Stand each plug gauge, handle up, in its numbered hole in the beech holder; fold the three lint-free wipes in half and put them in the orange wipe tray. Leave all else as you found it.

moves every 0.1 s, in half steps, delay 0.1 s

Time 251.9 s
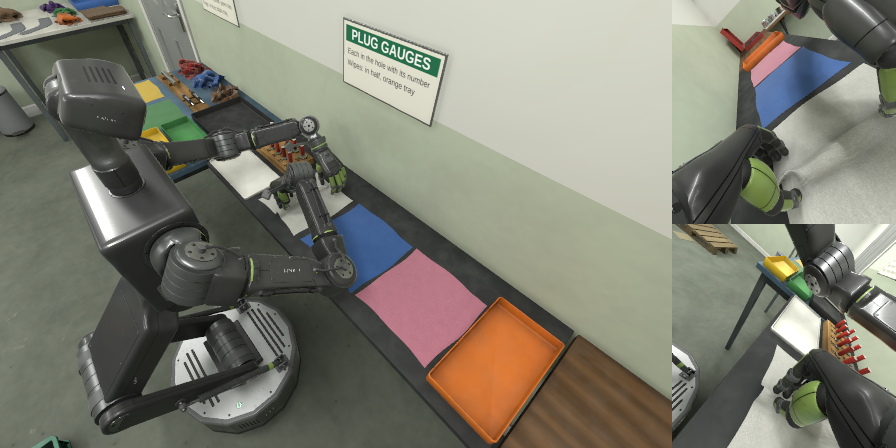C549 R453689436499600502435498576011t514532624i523558628m504559626r487561623l471562611e496665351 L490696463500600500436500577049t515486625i521422625m504422625r487421622l472420609e404656473

Rt501490500i499514498m500513499r501510499l501511498
Ri499505499r500504499l500504499 Lt500502500
Rt501500501
Lt500501500
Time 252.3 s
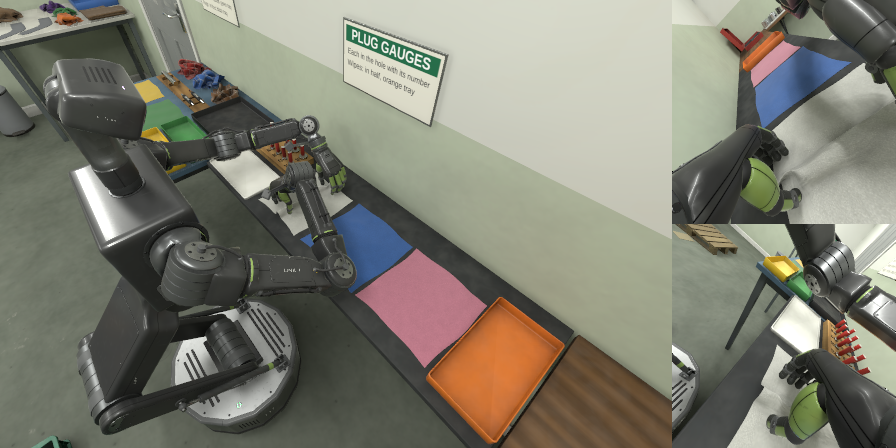C549 R453689436499600502435498576053t514512624i522581626m504580625r488580622l472582609e496665351 L490696463500600500436500577049t515485625i521422625m504422625r487421622l472420609e404656473

Ri499499499
hold
R500498500
hold
hold
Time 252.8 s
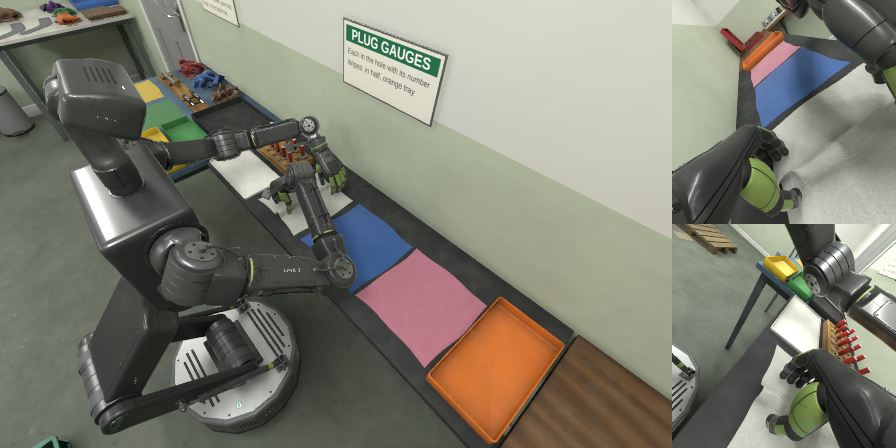C549 R453689436499600502435498576052t515513624i521580625m504580625r487581621l472583609e496665352 L490696463500600500436500577049t515485624i521422625m504422625r487421622l472420609e404656473

R499498502502500501500
hold
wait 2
R500498500
R499498502501500502500 Lt500501500
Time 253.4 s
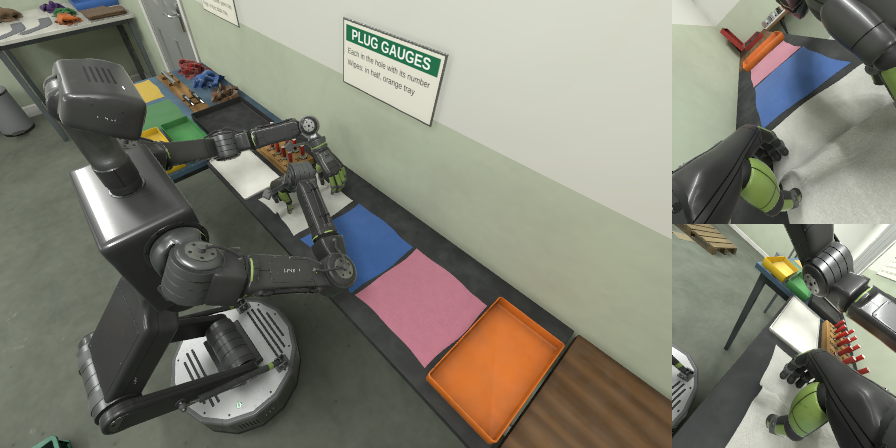C549 R453689437499600503435497576052t515513624i521580625m504580625r487581621l472583609e496665352 L490696463500600500436500577048t515485624i521422625m504422625r487421622l472420609e404656473

hold
hold
R500498500
Lt499500500
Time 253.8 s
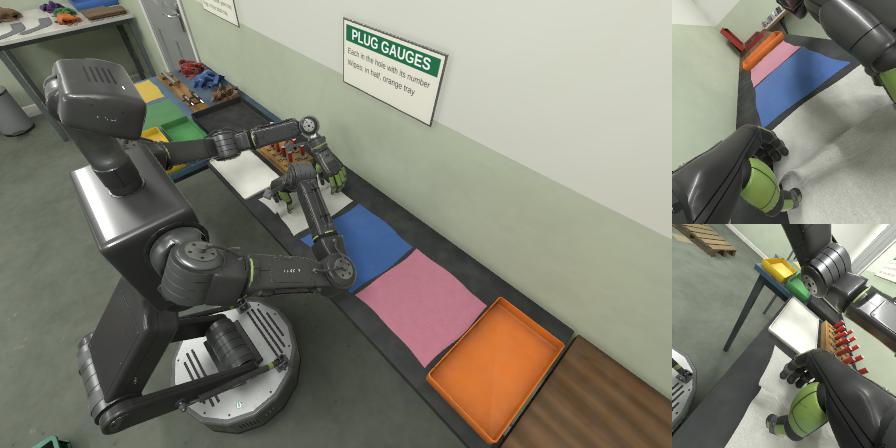C549 R454689437498600504435496576052t515513624i521580625m504580625r487581621l472583609e496666351 L490696463500600500436500577048t515485624i521422625m504422625r487421622l472420609e404656473

R500498500
hold
R500500500
R498504499
R498510499
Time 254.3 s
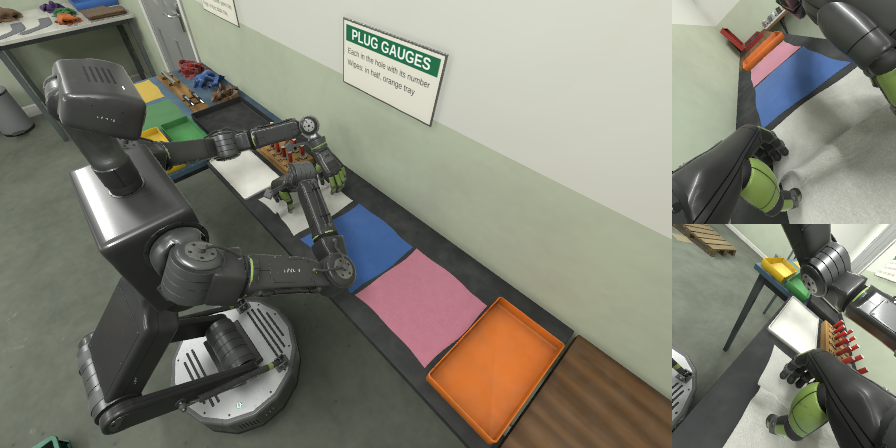C549 R454689437498600504435496576052t515513624i521580625m504580625r487581621l472583609e496666352 L490696463500600500436500577048t515485624i521422625m504422625r487421622l472420609e404656473

R499512498
R499510498
R500508500
R500506500
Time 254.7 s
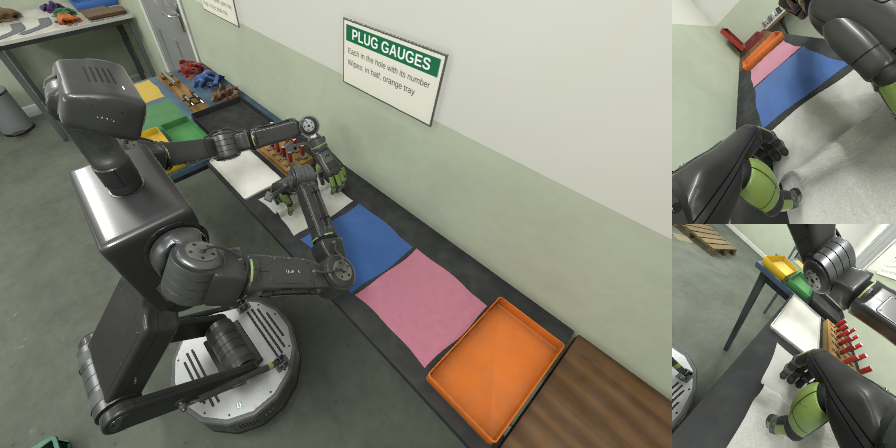C549 R454692437498600503435496576052t515513624i521580625m504580625r487581621l472583609e495667351 L490696463500600500436500577048t515485624i521422625m504422625r487421622l472420609e404656473

R498504499
R499502498 Lt500500499
Lt500500499
Lt501500500
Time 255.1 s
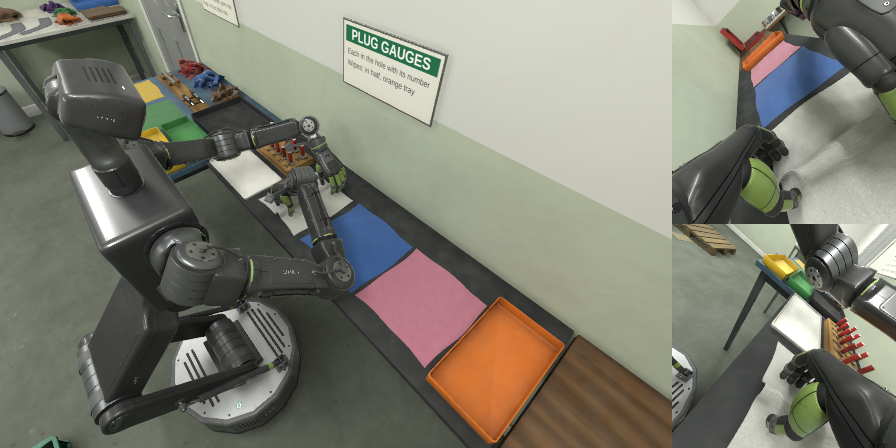C549 R454693437498600503435496576052t515513624i521580625m504580625r487581621l472583609e495667351 L490696463500600500436500577048t515485624i521422625m504422625r487421622l472420609e404656473

Lt500500501
hold
Lt500499500
R498502499 L498502499t500499500m500501500
R498504499
R498504499 L499504498
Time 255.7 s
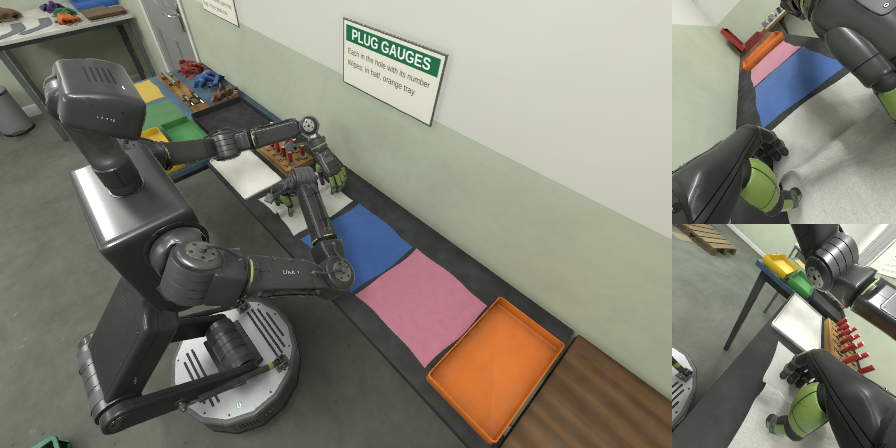C549 R454693437498600503435496576053t515513624i521580625m504580625r487581621l472583609e495668350 L490696463500600500436500577048t515484624i521422625m504422625r487421622l472420609e404656473

R500506500t501501500
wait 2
Rt500502500
hold
R499504498
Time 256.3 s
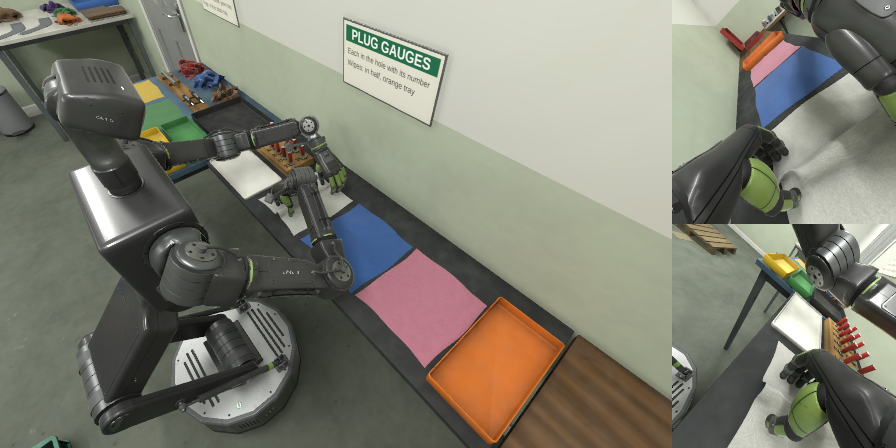C549 R454693437498600503435496576053t515512624i521580625m504580625r487581621l472583609e495668351 L490696463500600500436500577048t515485624i521422625m504422625r487421622l472420609e405656472

Rt500502500
hold
Rt500503500i500499500m500499500r500494500l500494500 Lm500499500
Rt501508500i500496500m500498500 Lt500499500
R499506498t500503500i500499500m500499500
Rt501510499i500496500m500498500 Lt501498500
R498506499t500502500i500499500m500499500r500498500l501498500 L498506499t500497500i500501500r500506500l500505500
